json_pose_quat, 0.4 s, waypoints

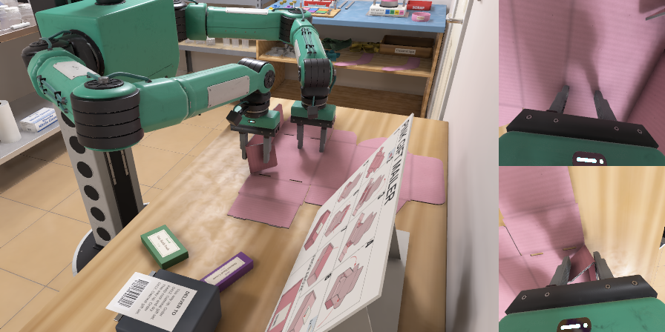R 512 -98 50, -1 0 -100, -100 -6 1, 46. L 610 62 15, 0 0 -100, -100 -6 0, 50. Base. Camera 859 -883 567, -36 76 -54, 91 41 -3
{"right": {"position": [0.512, -0.098, 0.050], "rotation": [0.002, 0.728, -0.685, -0.002], "gripper": 0.046}, "left": {"position": [0.610, 0.062, 0.015], "rotation": [0.001, -0.728, 0.685, 0.001], "gripper": 0.050}, "base": [0.000, 0.000, 0.000]}

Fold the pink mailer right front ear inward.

{"right": {"position": [0.504, -0.063, 0.050], "rotation": [0.002, 0.729, -0.685, -0.002], "gripper": 0.025}, "left": {"position": [0.610, 0.062, 0.009], "rotation": [0.001, -0.728, 0.686, 0.001]}}
